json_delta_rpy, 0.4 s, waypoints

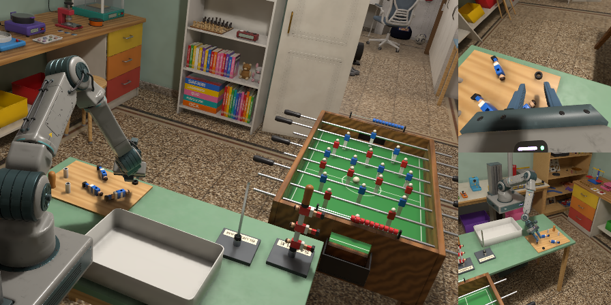R 672 -11 88, 67 22 -71, 32 -95 0, 38. Base. Camera -711 -593 1011, 87 14 -46, 24 -96 15

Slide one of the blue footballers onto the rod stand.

{"arm": {"position": {"x": 43.9, "y": 129.2, "z": -6.1}, "rotation": {"roll": 0.2, "pitch": -0.2, "yaw": 24.1}}}
